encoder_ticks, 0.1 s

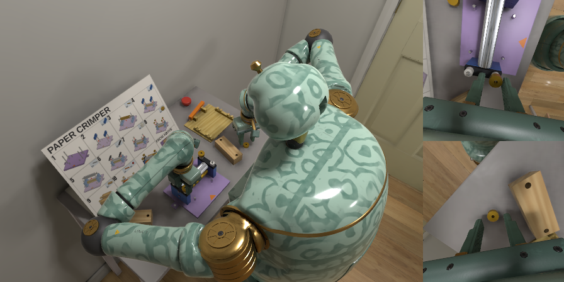R joints 107 60 -125 136 94 -80 132, 335 -249 43, 0 0 -100, 51 86 0, 38. L joints 78 29 -79 126 120 -126 -133, 356 82 106, 0 0 -100, -100 4 0, 32. Torso joints 286. Base. Camera -37 448 996, 39 -50 -78, -78 -62 1
3265,2735,621,3597,3112,1139,3545,38,2941,2377,1149,3487,3416,611,535,32,286,0,0,2048

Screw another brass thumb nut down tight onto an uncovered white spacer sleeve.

3231,2728,616,3580,3070,1160,3544,38,2973,2383,1116,3489,3400,661,804,38,286,0,0,2048
